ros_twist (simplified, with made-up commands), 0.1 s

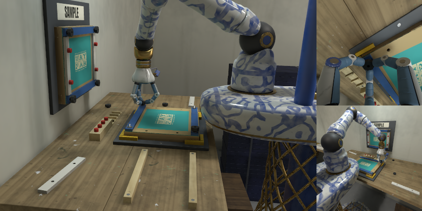R 455 -145 53, 0 1 -100, -49 87 1, 21, tips 0 -20 132, 15 8 131, -15 10 132. Base. Camera 262 1056 384, 10 -96 -27, -99 -11 3

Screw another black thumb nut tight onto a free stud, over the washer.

twist: {linear: {x: 0.001, y: -0.004, z: 0.000}, angular: {x: -0.01, y: -0.01, z: 0.80}}
gripper: {position: 0.019}
thumb: {thumb_x: 0.000, thumb_y: -0.030, thumb_z: 0.010}
index: {index_x: 0.025, index_y: 0.016, index_z: 0.010}
middle: {middle_x: -0.026, middle_y: 0.029, middle_z: 0.015}
cmd_vel: {linear: {x: 0.000, y: 0.000}, angular: {z: 0.00}}
